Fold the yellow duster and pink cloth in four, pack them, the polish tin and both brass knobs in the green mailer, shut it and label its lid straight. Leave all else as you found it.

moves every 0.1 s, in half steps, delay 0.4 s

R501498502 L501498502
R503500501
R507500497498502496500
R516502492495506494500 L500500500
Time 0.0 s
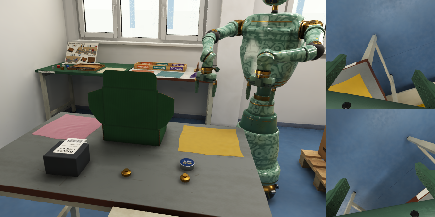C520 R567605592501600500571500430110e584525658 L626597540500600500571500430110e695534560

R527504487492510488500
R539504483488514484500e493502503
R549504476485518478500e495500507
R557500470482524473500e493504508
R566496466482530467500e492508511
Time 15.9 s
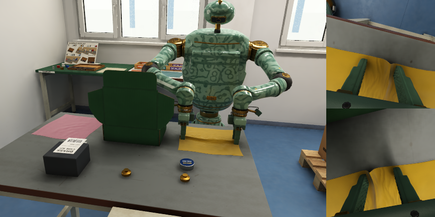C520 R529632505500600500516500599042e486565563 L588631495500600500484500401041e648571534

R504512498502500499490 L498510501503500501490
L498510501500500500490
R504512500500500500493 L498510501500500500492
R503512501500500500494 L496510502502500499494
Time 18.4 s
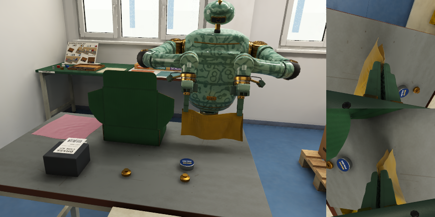C520 R528593492495594465515535592002e479548563 L584593482494593465485464408003e654554530

R510548566492500502500 L510546566492500502500
R511548564492500502500 L510548566492500502500
R510550562492500502500 L511550564493500499500
R508552558494500501500 L510552557496500500500
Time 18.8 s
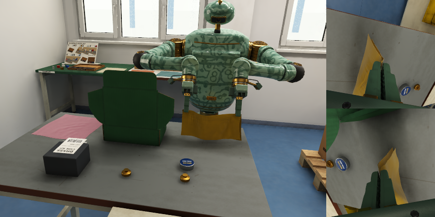C520 R530601504494590457515543589002e473554568 L586601494493590457486457411003e661560533

R508552554496500502500 L508552554498500501500
R509552551 L507552552
R508548545 L507548546
R505542538 L507542537
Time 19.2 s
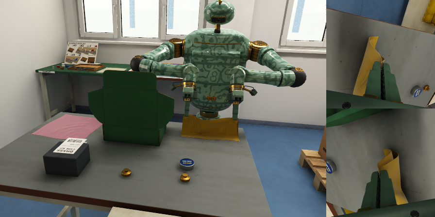C520 R532612518493587452514549586002e470561573 L588612508492587452486451414003e665567536

R503534530500500500518 L506534530499500498517
R502522519 L502520519
R503510510 L500510509500500500500
R502506508504500498500 L501504506504500500500
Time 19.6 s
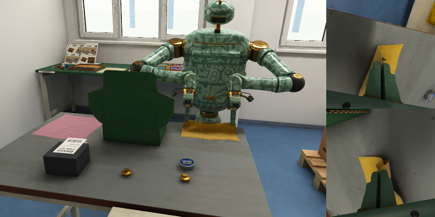C520 R534623528492587451514550586002e470568576 L590622518492587451486450414003e666574540

R502504513510500497500 L503502510509500500500
R503502521519500498500 L503504521519500498500
R506504530525500497500 L506504530524500495500
R507500537522500496500 L508498539522500496500
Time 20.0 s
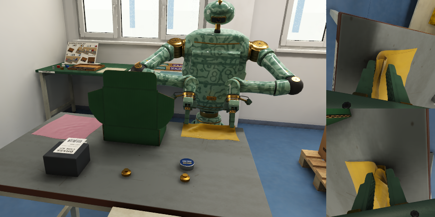C520 R535627532493587452514549586020e470570577 L590627522492587452486451414020e666576541

R506488539519500498500 L507488541519500498500
R502464528511498499500 L503466530513500498500
R496446511506498499516 L497446512506496499516
R483442479509494500500 L483438488511490499500
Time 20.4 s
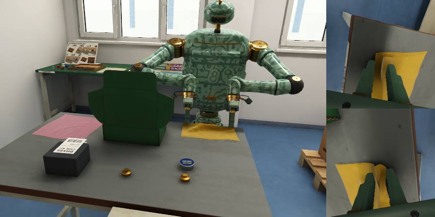C520 R536628537494593464515537592020e469568576 L591627526494593464485463408020e667574540

R472446451513488500521 L470442466517484498524
R461454430520482499500 L459448451523480498500
R454458418521480498504 L453454445526476499504
R450460415521480498500 L451456444527476500500
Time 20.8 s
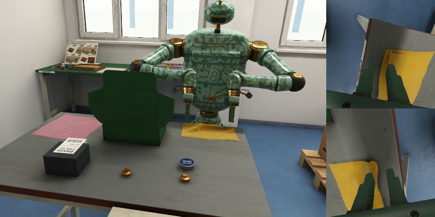C520 R535620541496596471514529595036e467561575 L591619531495596471487471405036e664567536

R451462417521480501500 L455460449525478501500
R457466425520482499500 L468470462516484501500
R465470437516484501500 L481482478509490500500
R476480460509488500500 L492492493
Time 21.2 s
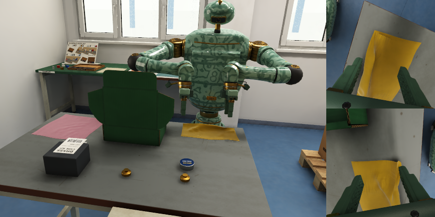C520 R526610525499599485501515599060e467554573 L582608521500599489502489401060e653557530

R489490481503494501500 L499496498
R495496494
hold
hold
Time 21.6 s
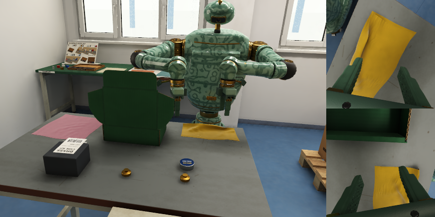C520 R518603510501600499488501599060e473550567 L576603514500600501512501401060e646553529

hold
B501498499
B502492496
B504484493
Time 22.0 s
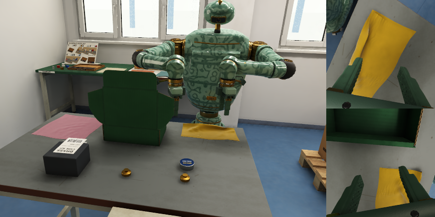C520 R517603508501600500487500599060e473550567 L576603514500600500512500401060e646553529

R496500502502500499500 B507475489
B510466485
B511458481
B512452478
R496500502 B514446475
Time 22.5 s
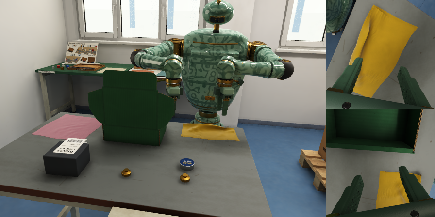C520 R510603509500600500488500599060e466549569 L569603513500600500511500401060e637553527

B516441473
B516437471
L498500501 B516435470
B517433469
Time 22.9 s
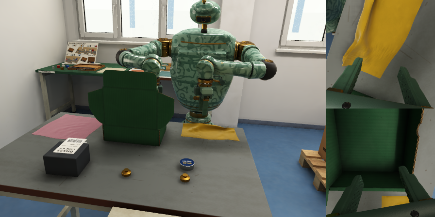C520 R483603512501600500494500600060e440549575 L542603513500600500505500400060e609553523

B518432469
B517433469
B516435470
B516437471
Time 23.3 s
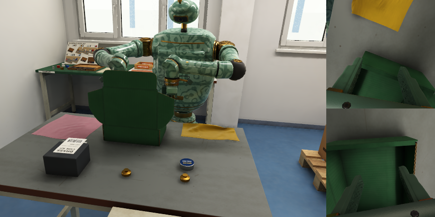C520 R444603520501600500503500600060e406550587 L503603516500600500496500400060e569553519

B515441473
B514447476
B513454479
B511461482
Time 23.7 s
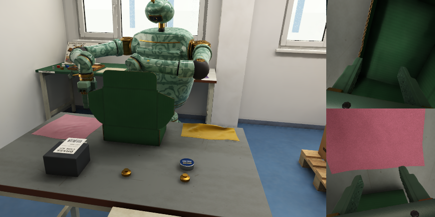C520 R403603532501600500513500599060e373550602 L462603522500600500487500401060e529553520

B508468485
B506476489
B504485493
B502493497
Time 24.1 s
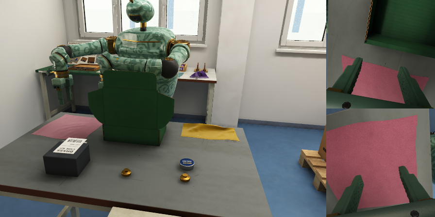C520 R373603544501600500520500598060e350550614 L431603530500600500480500402060e500553522

hold
hold
hold
hold
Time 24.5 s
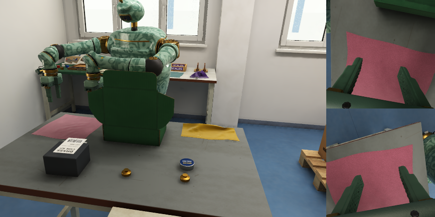C520 R361603550501600500522500597060e342550619 L418603534500600500477500403060e490553524

R500510496 L500510496
R499522489 L500524491
R499542480 L500544482
R499560471 L499560474
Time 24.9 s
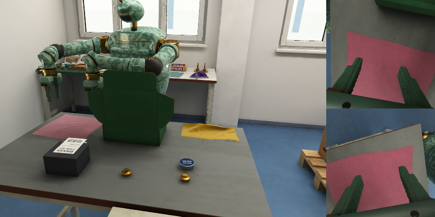C520 R361603549501600500522500597060e342550619 L419603534500600500477500403060e490553524

R497570466 L497570470
R497570466499500503500 L496572469
R498566468 L498566472
R500560473 L498558479
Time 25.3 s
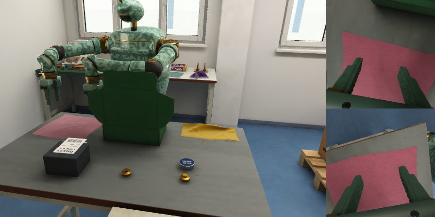C520 R361612545501600501522499597060e345555616 L418612530500600500477500403060e490559525

R500548482 L500546487
R500536491 L500534496
R499524498 L500520500
R500514500 L501512502
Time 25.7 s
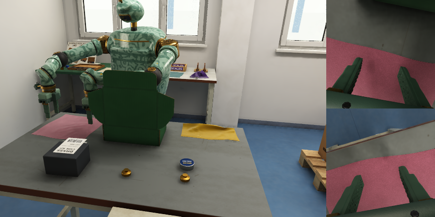C520 R361625539500600501523499597060e352563609 L418625524500600501477501403060e490568528

R499508503
R501508502500500500490 L501508502500500500490
hold
R501508502500500500490 L498508501502500499490
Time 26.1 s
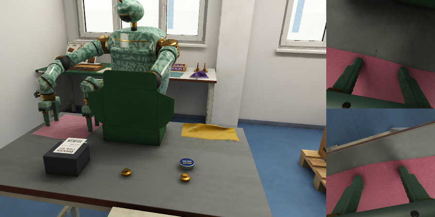C520 R361632537500600500523500597060e354566608 L418631523500600500477500403060e489571529

R502508499
R502508499500500500490 L498508501500500500490
L496508502500500500490
R503508501500502500490 L497508504502500499490
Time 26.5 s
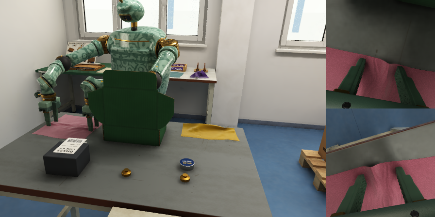C520 R361632537500600500522500597042e354566608 L418631523500600500477499403041e489571529

R504508500 L497508504502500499490
R504508500499500498490 L498508501500500500490
R504508500 L498508501500500500490
R503508501502500499494 L498508501502500499494
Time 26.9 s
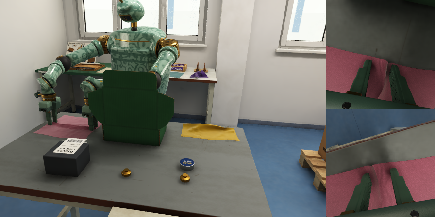C520 R361632537500600500523500597023e354566608 L417631523500600500477499403021e489571529

R504508500502500499494 L496508502502500499495
R504508498500500500495 L498508501500500500495
L498508501
R503508501 L496508502
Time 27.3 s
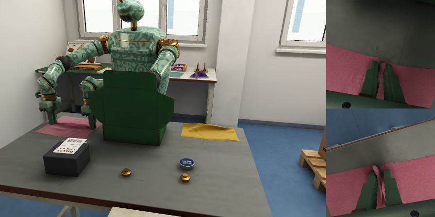C520 R362632537500600499523501597004e354566608 L416631523500600499477499403003e488571529

hold
R503508501
hold
hold
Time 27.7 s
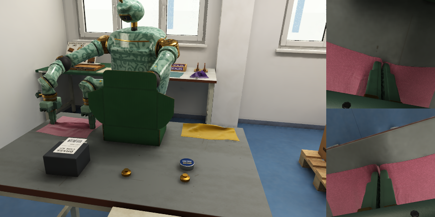C520 R362632537500600500523500597002e355566608 L416631523500600499477499403002e487571530

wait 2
R502494499497500499500 L500494500498500501500
R502476495494500501500 L498476496495500503500
R497442490487500502500 L497442490488500503500
R498416487484500503500 L498416487484500503500
R495402480480500505500 L498404481479500503500
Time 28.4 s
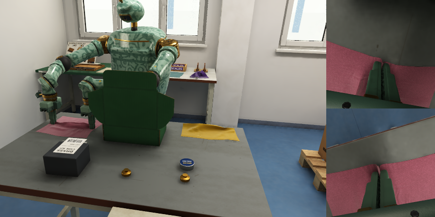C520 R362632537500600499523501597002e354566608 L416631523500600499477499403002e488570529

R494402474478500504500 L494404474478500504500
R492404466476500505500 L491404464478500504500
R492408461476500505500 L492408460476500505500
R493422468478500504500 L493422468476500505500
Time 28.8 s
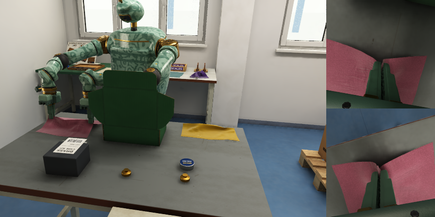C520 R362618534497599489523511597002e349559611 L415618521497599489477489403002e489561526

R497446484478500506500 L496444482478500506500
R503486512482500504500 L502484513482500504500
R509520538486500503500e470516548 L509520538487500502500e504516500
R513540554489500501500 L513540554489500501500
